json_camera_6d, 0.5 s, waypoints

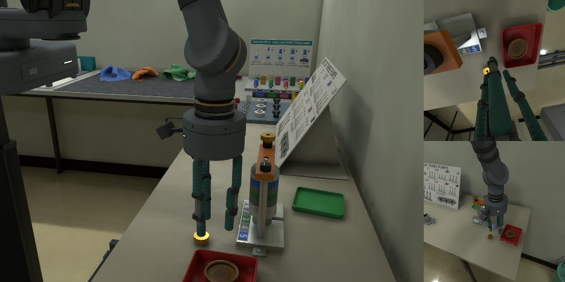R 1 142 638, -2 93 36, 36 34 -87, 44. Base. Camera 429, 1 -93 -36
{"arm": {"position": [0.001, 0.142, 0.638], "rotation": [0.934, -0.115, 0.338, 0.357, 0.343, -0.869], "gripper": 0.044}, "base": [0.000, 0.000, 0.000]}

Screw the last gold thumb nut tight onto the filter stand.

{"arm": {"position": [-0.019, 0.162, 0.678], "rotation": [0.760, -0.224, 0.611, 0.650, 0.278, -0.707], "gripper": 0.044}, "base": [0.000, 0.000, 0.000]}
